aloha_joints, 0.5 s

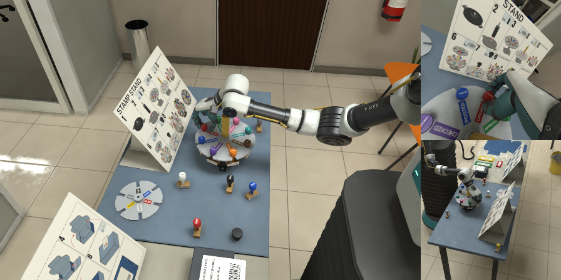R joints 16 30 83 17 -65 22, 520 -470 115, 1 2 -100, 91 -41 0, 29, tips 15 25 124, 23 69 125, 7 69 125, -10 41 62, -22 40 57. Torso joints 445. Base. Camera 371 357 888, 11 -70 -71, -99 -14 -1
[0.286, 0.525, 1.445, 0.294, -1.128, 0.392, 0.30, 0.015, 0.025, 0.124, 0.023, 0.069, 0.125, 0.007, 0.069, 0.125, -0.010, 0.041, 0.062, -0.022, 0.040, 0.057, 0.445, 0.000, 0.000, 0.000]

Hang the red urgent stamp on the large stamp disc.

[0.290, 0.553, 1.446, 0.409, -1.113, 0.248, 0.28, 0.016, 0.026, 0.124, 0.023, 0.067, 0.125, 0.007, 0.066, 0.125, -0.010, 0.040, 0.066, -0.021, 0.039, 0.060, 0.445, 0.000, 0.000, 0.000]
